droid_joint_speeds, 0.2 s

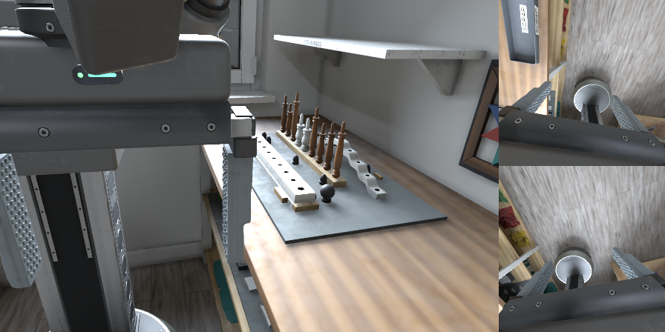R joints 130 20 -129 85 -71 39 148, 578 -247 1035, 0 0 -100, 0 -100 0, 110. L joints 136 29 -122 101 -75 37 156, 513 258 1059, 0 0 -100, 0 -100 0, 110. Torso joints 638. Base. Camera 683 290 1187, -89 20 -41, 20 98 3

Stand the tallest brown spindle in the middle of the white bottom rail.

[0.00, -0.01, 0.00, -0.01, 0.00, 0.00, 0.00, 0.00, 0.00, 0.00, -0.01, -0.01, 0.00, 0.00, -0.01, 0.00, 0.000, 0.000, 0.000, 0.40]
